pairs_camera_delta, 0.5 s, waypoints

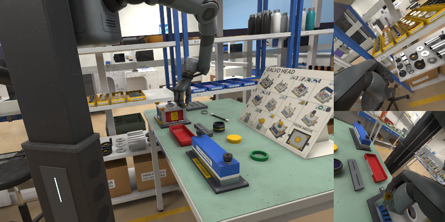R 91 -35 1081, 9 95 28, -67 27 -69, 17, tips 16 29 123, 25 63 124, 6 62 124, -13 40 65. L -565 17 1167, 10 96 27, 46 20 -87, 12, tips 16 -32 123, 25 -61 124, 6 -61 125, -13 -40 67. Base. Camera 377, -8 -96 -28

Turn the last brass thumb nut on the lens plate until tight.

R: position x=-3 y=+1 z=-1 rotation rx=+5.3 ry=+60.2 rz=+17.4 grip=-15 thumb thumb_x=+3 thumb_y=+8 thumb_z=-2 index index_x=+0 index_y=-3 index_z=-1 middle middle_x=+0 middle_y=-1 middle_z=+0 ring ring_x=+0 ring_y=+0 ring_z=-5 | L: position x=+0 y=+0 z=-1 thumb thumb_x=+0 thumb_y=+0 thumb_z=+0 index index_x=+0 index_y=+0 index_z=+0 middle middle_x=+0 middle_y=+0 middle_z=+0 ring ring_x=+0 ring_y=+0 ring_z=+0 | base forward=+0 left=+0 turn_left=+0.0
